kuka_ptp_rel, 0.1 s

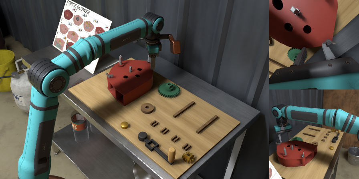R joints -11 14 77 0 88 36, 794 140 108, 1 0 -100, 42 91 0, 54. Base. Camera 46 -880 959, 42 66 -63, 84 -54 0

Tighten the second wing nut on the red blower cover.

PTP_REL {A1 -0.87, A2 0.09, A3 -0.06, A4 -0.13, A5 -0.17, A6 0.10}
GRIP(53.8)
